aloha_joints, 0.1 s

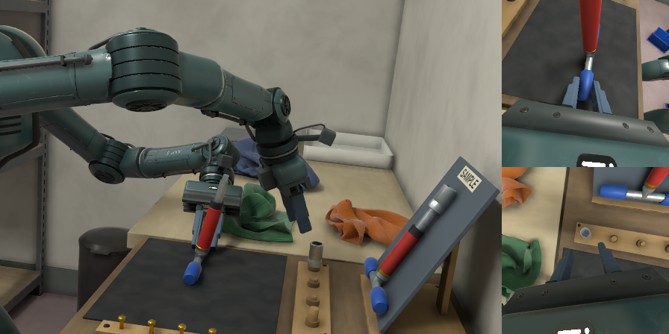R joints 105 15 -113 74 -87 60 51, 613 -48 99, 38 9 -92, 16 -99 -3, 46. L joints 43 26 -42 90 -92 82 -58, 460 29 18, -15 -73 -67, -98 19 0, 23. Torso joints 308. Base. Camera 379 -1041 420, 14 96 -23, 99 -12 10
[0.751, 0.452, -0.732, 1.573, -1.607, 1.439, -1.018, 0.21, 1.837, 0.264, -1.969, 1.294, -1.521, 1.045, 0.894, 0.42, 0.308, 0.000, 0.000, 0.000]

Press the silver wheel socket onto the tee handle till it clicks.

[0.751, 0.452, -0.733, 1.575, -1.609, 1.439, -1.016, 0.00, 1.784, 0.221, -1.994, 1.207, -1.588, 0.978, 0.896, 0.42, 0.308, 0.000, 0.000, 0.000]
